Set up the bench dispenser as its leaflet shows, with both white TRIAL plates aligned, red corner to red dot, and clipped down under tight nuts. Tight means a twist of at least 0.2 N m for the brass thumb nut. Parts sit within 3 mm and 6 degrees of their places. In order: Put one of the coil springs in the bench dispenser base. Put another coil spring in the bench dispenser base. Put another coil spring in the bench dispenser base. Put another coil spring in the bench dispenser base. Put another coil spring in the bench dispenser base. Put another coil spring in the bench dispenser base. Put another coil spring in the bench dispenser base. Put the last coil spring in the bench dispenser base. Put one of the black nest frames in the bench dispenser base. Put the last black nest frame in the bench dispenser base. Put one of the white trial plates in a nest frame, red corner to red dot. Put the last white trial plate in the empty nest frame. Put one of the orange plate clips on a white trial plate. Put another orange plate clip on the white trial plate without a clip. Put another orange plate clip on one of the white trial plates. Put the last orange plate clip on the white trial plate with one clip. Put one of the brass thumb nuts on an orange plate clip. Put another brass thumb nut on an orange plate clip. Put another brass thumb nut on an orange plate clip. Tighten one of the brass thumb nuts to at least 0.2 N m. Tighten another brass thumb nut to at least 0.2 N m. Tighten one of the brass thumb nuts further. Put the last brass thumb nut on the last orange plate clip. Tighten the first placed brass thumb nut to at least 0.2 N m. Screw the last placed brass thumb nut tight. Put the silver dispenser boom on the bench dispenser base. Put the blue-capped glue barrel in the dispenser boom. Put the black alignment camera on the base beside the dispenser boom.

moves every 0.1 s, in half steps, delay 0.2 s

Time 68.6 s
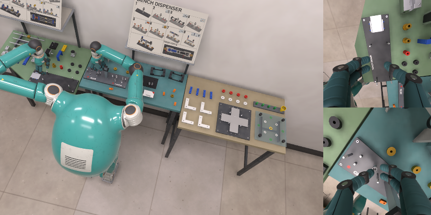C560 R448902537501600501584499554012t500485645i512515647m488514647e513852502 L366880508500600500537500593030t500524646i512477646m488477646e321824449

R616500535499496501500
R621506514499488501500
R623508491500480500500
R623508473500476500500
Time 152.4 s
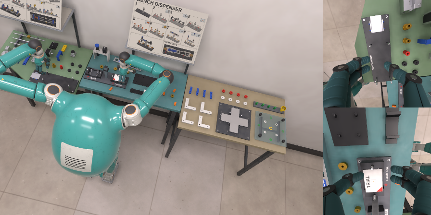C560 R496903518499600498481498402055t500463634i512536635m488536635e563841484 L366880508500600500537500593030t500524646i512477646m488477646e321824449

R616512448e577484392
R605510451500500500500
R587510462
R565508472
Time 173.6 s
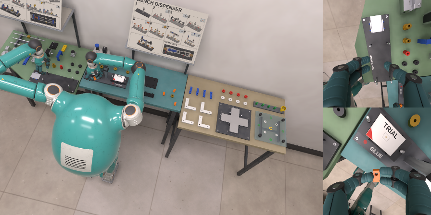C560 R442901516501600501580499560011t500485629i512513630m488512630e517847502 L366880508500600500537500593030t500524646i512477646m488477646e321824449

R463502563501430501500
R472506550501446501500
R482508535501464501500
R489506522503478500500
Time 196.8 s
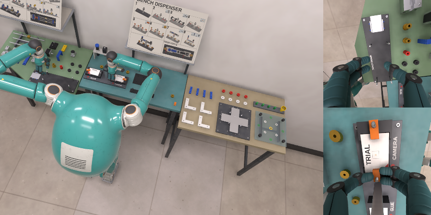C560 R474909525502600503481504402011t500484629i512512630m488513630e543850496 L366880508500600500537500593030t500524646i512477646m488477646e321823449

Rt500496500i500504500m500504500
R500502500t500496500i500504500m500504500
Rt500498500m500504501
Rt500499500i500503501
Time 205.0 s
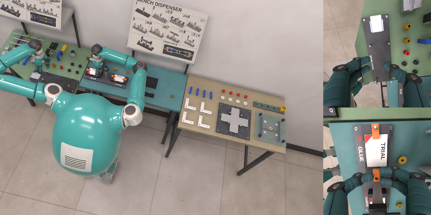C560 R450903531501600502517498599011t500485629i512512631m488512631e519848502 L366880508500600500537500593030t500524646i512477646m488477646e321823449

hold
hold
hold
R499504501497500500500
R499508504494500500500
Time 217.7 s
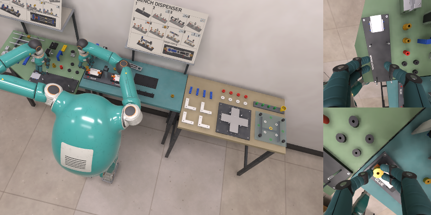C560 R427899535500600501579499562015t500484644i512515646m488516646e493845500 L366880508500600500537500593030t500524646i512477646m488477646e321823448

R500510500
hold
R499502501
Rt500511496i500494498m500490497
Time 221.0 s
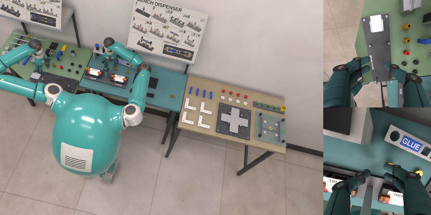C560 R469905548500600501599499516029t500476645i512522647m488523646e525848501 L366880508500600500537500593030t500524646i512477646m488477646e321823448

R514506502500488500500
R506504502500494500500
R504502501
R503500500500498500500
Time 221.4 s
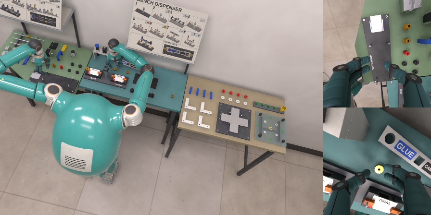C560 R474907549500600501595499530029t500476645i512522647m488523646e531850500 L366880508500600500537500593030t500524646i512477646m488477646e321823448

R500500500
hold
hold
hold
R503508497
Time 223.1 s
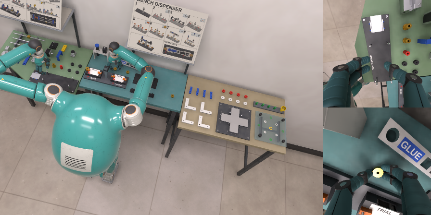C560 R475913548500600501595499532018t500482645i512517646m488518646e532853499 L366880508500600500537500593030t500524646i512477646m488477646e321823448

R490478496500494500500
R468464491500476500500i500488496
R443456479500456500500i500490496
R430452465500432500500i500490497
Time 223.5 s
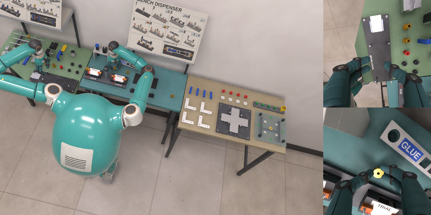C560 R473910547501600501593499536014t500484644i512514645m488517646e532852500 L366880508500600500537500593030t500524646i512477646m488477646e321823449

R427452449500412500500
R437462442500400500500
R453476442500398500500t500514494i500491496
R468490458500404500500t500513495m500487496
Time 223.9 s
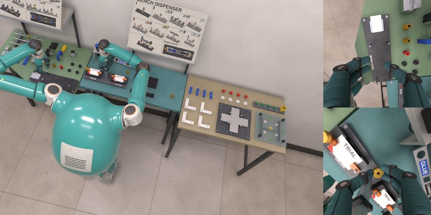C560 R458900539500600501560499580014t500484644i512514646m488517646e524846501 L366880508500600500537500593030t500524646i512477646m488477646e321823449

R479500473499414499500i500491497
R488506487499436499500i500492497m500488496
R494504495499458501500t500513495
R499502499499474501500
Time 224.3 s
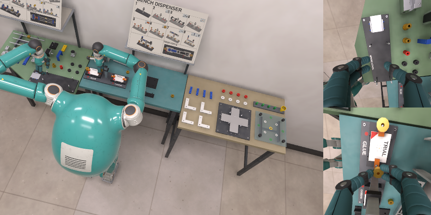C560 R451898530501600501495499600014t500484644i512514645m488517646e520845502 L366880508500600500537500593030t500524646i512477646m488477646e321823449

R500502500500486500500t500512496m500489496
Rt500511496i500493498
R500500500500498500500
Ri500494498m500490496
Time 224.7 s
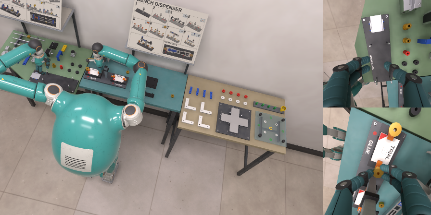C560 R451899530501600501478499597015t500484645i512514645m488517646e520846502 L366880508500600500537500593030t500524646i512477646m488477646e321823449

Rt500510496
Rt500509496i500495498
Rm500491497
hold
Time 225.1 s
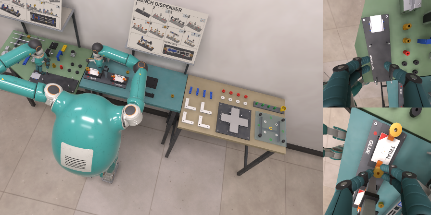C560 R451899530501600501477499597015t500484645i512515646m488517646e520846502 L366880508500600500537500593030t500524646i512477646m488477646e321823448

hold
R499506499t500510496i500494498m500490496
R496512499t500511496
R496516499
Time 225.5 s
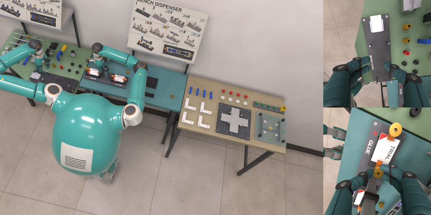C560 R451899530501600501477499597015t500484645i512515646m488517646e520846502 L366880508500600500537500593030t500524646i512477646m488477646e321823448

R499516499
R500510500
R500504500
hold
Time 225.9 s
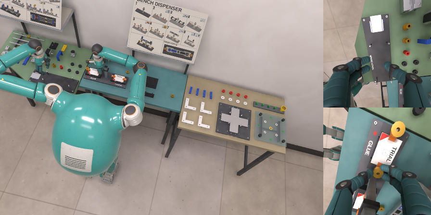C560 R451902530501600501477499597015t500484645i512514646m488516646e519847502 L366880508500600500537500593030t500524646i512477646m488477646e321823448

hold
R500502500500532500500
R499502501500564500500
R499504501499576501500
R499502501500580500500
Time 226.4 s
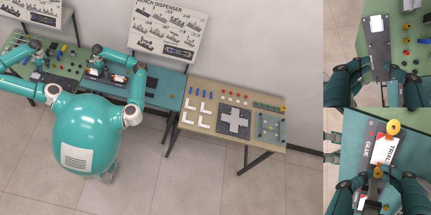C560 R450902530500600501493499600015t500484645i512514645m488516646e520847502 L366880508500600500537500593030t500524646i512477646m488477646e321823448

R499502501503580500500
R497502500504574498500t500509497i500496499m500493498
R500502500503544497500t500503499i500499499m500497499
R500502500501514499500t500499500i500501500m500501500
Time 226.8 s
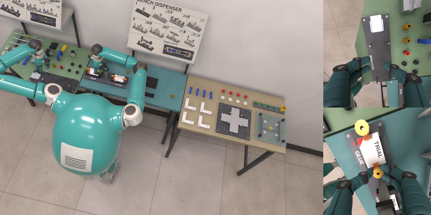C560 R450902530501600502550498587015t500484645i512514645m488516646e519847502 L366880508500600500537500593030t500524646i512477646m488477646e321823448

Rt500498500i500502500m500502500
Rt500497500i500503500m500502500
R500502500500500500500i500502500
hold
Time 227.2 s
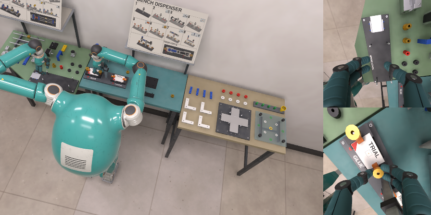C560 R450902530502600503561496579019t500482645i512516646m488519646e519847502 L366880508500600500537500593030t500524646i512477646m488477646e321823448

hold
R500496500
R500486500
R499478501
R492478512500502500500
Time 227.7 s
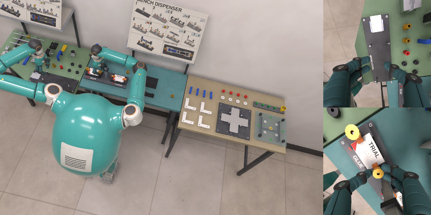C560 R450902530502600503561496579022t500480645i512518646m488520646e519847502 L366880508500600500537500593030t500524646i512477646m488477646e321823448

R486484525500504500500t500498500i500502500
R497496543499506501500i500503500m500501500
R519506557499508501500t500498501i500504501m500502501
R555520562499508501500
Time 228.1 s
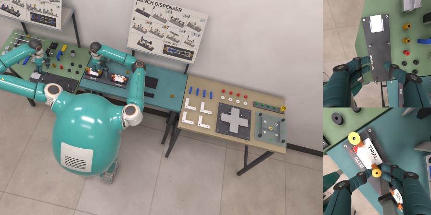C560 R449898533502600503562496578022t500480645i512518646m488520646e516845502 L366880508500600500537500593030t500524646i512477646m488477646e321823448

R586530557500506503500t500498500m500502500
R609532540501500501500t500499500m500501500
R620528518500492500500t500499500i500501500m500501500
R619520498499486501500t500499500m500501500
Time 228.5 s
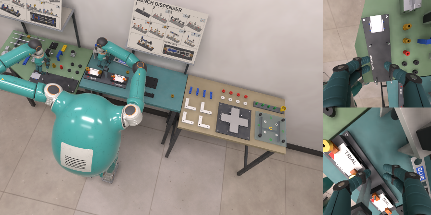C560 R460902545501600502566498575027t500477646i512521646m488521647e520847502 L366880508500600500537500593030t500524646i512477646m488477646e321823448

R610514488499482501500i500501500
R590508486499484499500
R570506487499488499500
R546504490500492500500
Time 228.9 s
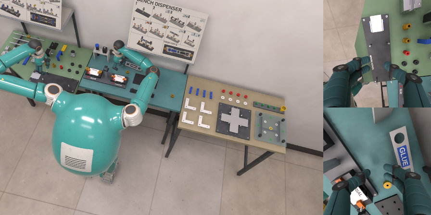C560 R485906546500600501559499581029t500476646i512522647m488522647e542850496 L366880508500600500537500593030t500524646i512477646m488477646e321823448

R527504494500496500500
R515500498500498500500
R508500499
R503500500499498499500
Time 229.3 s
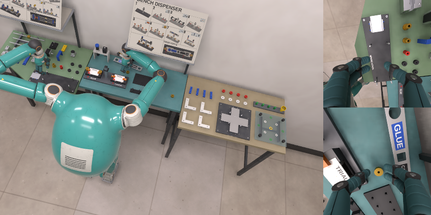C560 R497907544500600501553499585030t500476646i512522647m488523647e551850492 L366880508500600500537500593030t500524646i512477646m488477646e321823448

hold
R500500500500500500500
hold
hold
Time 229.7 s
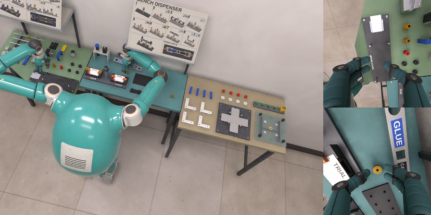C560 R498907543500600501552499585030t500476646i512522647m488523647e552850492 L366880508500600500537500593030t500524646i512477646m488477646e321823448

R503508497 L516504503500496500500
R504516496 L536508511500492500500
R505522497 L569512521500488500500
R504522498 L598518528499482499500
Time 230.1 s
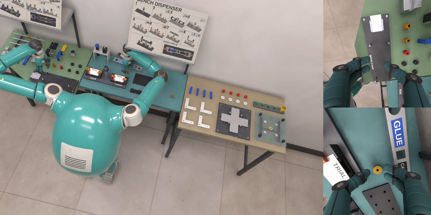C560 R498908543500600501552499585030t500476646i512522647m488523647e552850491 L367880508500600500536500593030t500524646i512477646m488477646e321823450

R503520500 L617522531497476500500
R500516500t500504500i500496500m500496500 L624524535496474499500
Rt500505500i500495500m500495500 L627524535497474497500e565530641
L628526536499474499500e584522631
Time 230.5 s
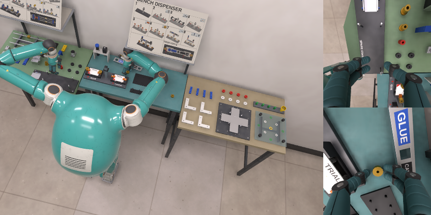C560 R499913543500600501552499585029t500476646i512522647m488523647e553853491 L391884514500600499521501598030t500524646i512477646m488477646e329828481

Rt500505500i500495500m500495500 L628524536499474499500
Rt500506498i500496499m500496499 L628524536497474500500
Rt500517494i500488496m500488496 L627524535497476500500
Rt500518492i500487495m500486495 L622522534499476499500
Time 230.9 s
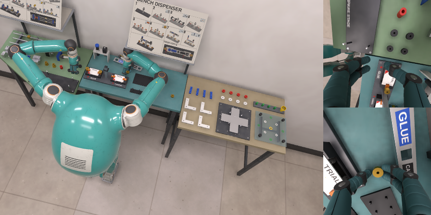C560 R499913543500600501552499585021t500480646i512518647m488518647e553853491 L415889521500600497504503600030t500524646i512477646m488477646e344832502

R503496497t500516493i500487495 L605520529499480499500
R504484493500496500500t500514494 L584516523499484499500
R512470481500484500500t500513495i500488496 L559510518501488499500
R522462463500470500500i500489496 L538508512501492499500e536496511
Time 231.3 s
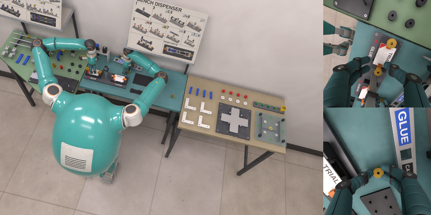C560 R499913542500600501552499585015t500484644i512515646m488517646e553853491 L442894528500600495487505599030t500524646i512477646m488477646e368837519

R528458442500456500500t500512495m500488496 L522504506e517496505
R527458425500448500500i500490497m500489496 L511502502501498499500
R508464427500448500500t500512495i500491497 L504502501
R489474440499454499500
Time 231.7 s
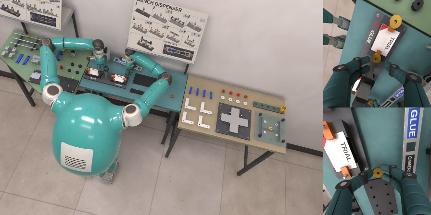C560 R503905535500600501533499594015t500483645i512515646m488516646e560849486 L451896531501600495480505598030t500524646i512477646m488477646e377838522

R469482462497468500500t500511496m500490497
R462492482497482500500i500491497
R470498492499490499500
R481500497500494500500t500510496i500492497
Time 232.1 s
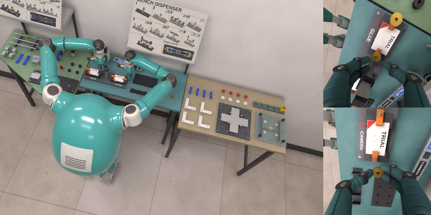C560 R501899522500600502500498600015t500483645i512515646m488516646e565846482 L452896531501600495480505598030t500524646i512477646m488477646e378838522

R490500499m500491496
R494500500m500491497
Rt500509497i500493498
R497500500i500493497 Lm500500501
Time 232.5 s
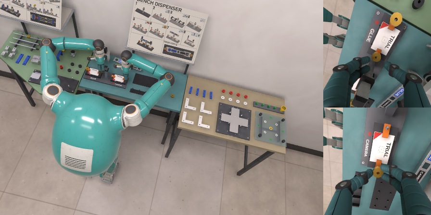C560 R496899521500600501495499600015t500483645i512515646m488516646e562846485 L452896531501600495480505598030t500524646i512477646m488477646e378838522

hold
hold
hold
R500508500 L494506498499498501500t500499500i500501500m500501500
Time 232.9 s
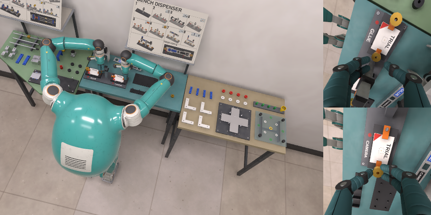C560 R496899521500600501495499600016t500483645i512515646m488516646e562846485 L452896531501600495480505598030t500524646i512477646m488477647e378838522

R500514500 L487510494i500500501m500502499
R499516501 L487514494500498500500i500501500
R499514501 L493514496500498500500i500501500
R500510500
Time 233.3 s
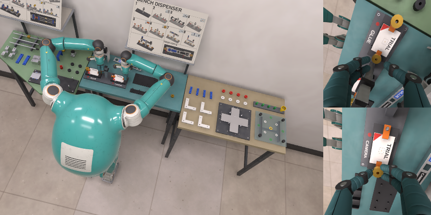C560 R496900521500600501495499600016t500483645i512515646m488516646e562847485 L451897531501600495479505598029t500523646i512477647m488477647e377838522

R499504499500498500500i500494498m500492497 L500502500
hold
hold
R499502499500546500500i500495499 L500508500t500499500i500501500
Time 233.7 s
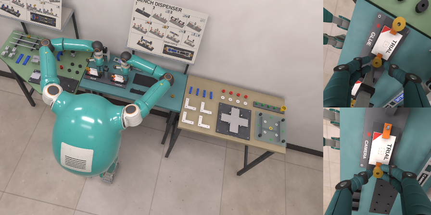C560 R496902521500600501494499600015t500483645i512514645m488516646e562848485 L450899530501600495478505597028t500523646i512478647m488479646e376839522

R497502500497584500500t500509497m500493498e500494500 L500516500
R497504500497562500500t500508497 L500512500
R497504500500522500500
Ri500496499
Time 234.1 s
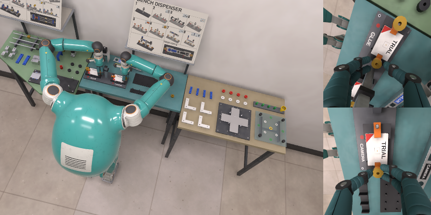C560 R496902521500600501525499597016t500483645i512515646m488516646e561847486 L450901530501600495478505597027t500522646i512478647m488479646e376840522

Rt500507498m500493498
R500502500500508500500t500506498 Lt500495500i500504500m500504500
R497502500500546500500 L500500500500502500500i500505500
R497504500500586500500i500497499m500494498 L500500500500504500500i500505500m500504500
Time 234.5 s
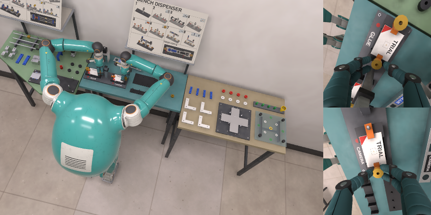C560 R496902521500600501535499594016t500483645i512515646m488517646e561847486 L450901530501600495478505597026t500522646i512479647m488479646e376840522

R497502500501604499500 L500500500500500500500t500498499i500501500m500501500
R496502502503608497500 L500500500500504500500t500494497i500503498m500503499
R496502502502608494500 L500500500500544500500t500495498m500502499
R497500503501610493500i500496499m500493498 L503500500500586500500i500503499
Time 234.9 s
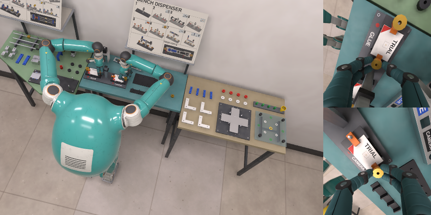C560 R495902521501600501577498563016t500483645i512515646m488517646e561847486 L450901530501600495479505598019t500519646i512482647m488482646e376840522

R497500503501610496500i500495499m500492498e488490508 L503500500500604500500t500493498i500505499m500504499
R499500501501608499500m500492497 L503500500500608500500t500490497i500506499m500506499
R500500503500608500500 L504500498500610500500t500489496i500508498m500507498
R500500503500608500500t500505498 L503500497500602500500t500492497i500506498m500505498
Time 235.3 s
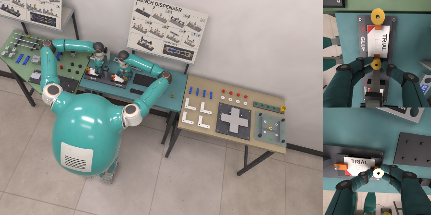C560 R495902522506600500599495487016t500484645i512516646m488518647e558846488 L450901530498600495531505595017t500518645i512483646m488483646e377841523

R500500503500608500500t500504498i500495498 L503500497501564499500t500498499i500502499m500502499e507496501
R501500501500610500500m500492498 L501500499501518499500t500501500i500499500m500499500
R500500500500610500500 L500500500500458500500t500503500i500498500m500498500
R500500500500608500500t500506498i500494498m500491497 L499500501500408500500t500503500i500498500m500497500
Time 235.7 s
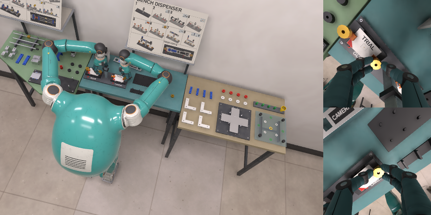C560 R496902522504600496558495419016t500484645i512516647m488517646e558846487 L450901530495600497584506553016t500517645i512483646m488483646e379842523

R500500500501608501500t500508498i500493498m500491497e509492492 L496500502500388500500
R500500500500610500500 L496500502500384500500t500498500m500503500
R500500500500610500500t500508497 L496500502500386500500t500494499i500504499
R500500500500608500500i500494498m500492497 L497500500500394500500t500486495i500511497m500510497e486488495
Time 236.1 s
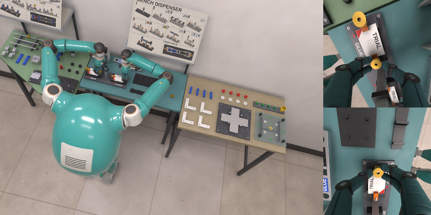C560 R496902522499600495481495402016t500483645i512515646m488517646e560845486 L450901530497600496544505590022t500520645i512481647m488481646e378841523

R500500500500608500500t500507497i500495498 L496500499500432500500t500479490i500517494m500515494
R499500499500602500500t500505498i500496498m500495498 L499500499500482500500t500485493i500511496m500511496
R499500501501566501500t500502500i500499500m500498500 L500498500499542499500t500488495i500508497m500508497
R499500501501520501500t500499500i500501500m500501500 L503498500500590500500m500507497
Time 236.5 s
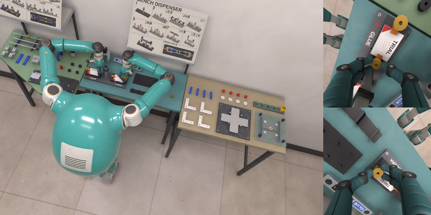C560 R497902521496600497415495447016t500483645i512515646m488516646e563844484 L450901530501600496474504596015t500516645i512484646m488484646e376840522

R499498504500462500500t500498500i500502500m500503500 L503500500500612500500t500489495
R499500504500414500500t500497500i500504500m500504500e492498506 L501500499500616500500
R497500503500394500500 L503498497500616500500
R497498503500392500500t500499500m500501500 L503498497500608500500t500491497i500506498m500506498
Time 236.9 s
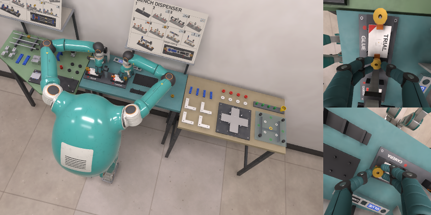C560 R496902521496600498408495461019t500481645i512517646m488518646e563845484 L450901530498600495528505596015t500516644i512483646m488484645e377841523

R497500503500392500500 L501500499500568500500t500497499i500502499m500502499
R497500500500390500500 L500498500500518500500t500501500i500499500m500499500
R497500500500390500500 L499498501500458500500t500502500i500498500m500498500e499490499
R497500500500392500500i500499500 L499500501500410500500m500498500
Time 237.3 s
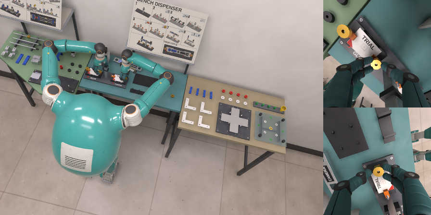C560 R496902522499600495465495406024t500479645i512520647m488520646e561845486 L450901530495600497584506553016t500517645i512483646m488484645e379843523

R497500497500392500500e493496505 L497500503500388500500
R497500497500390500500 L496500502500384500500t500498501i500503501m500498501
R497500500500390500500 L497500500500386500500t500492498i500506499m500505499
R499500499500392500500 L497500500500392500500t500483493i500513495m500513496
